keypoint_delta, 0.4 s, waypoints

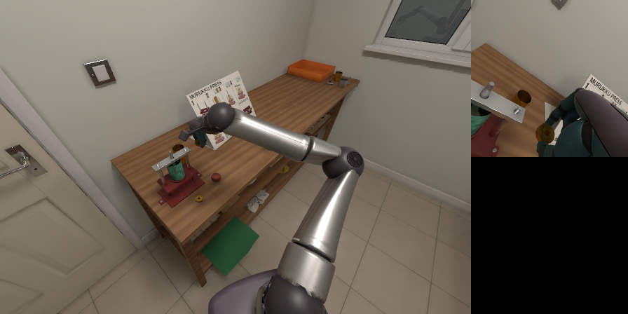R -138 439 553, -10 97 21, -61 -22 76, 13, tips 14 27 124, 15 66 126, 7 45 62, -10 43 56, -22 41 51. Base. Camera 649, 0 68 73, 100 0 0

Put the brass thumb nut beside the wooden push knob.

R599605520480495516514499503t501514496i502485496m500500500r500500500l501499501 B500500500
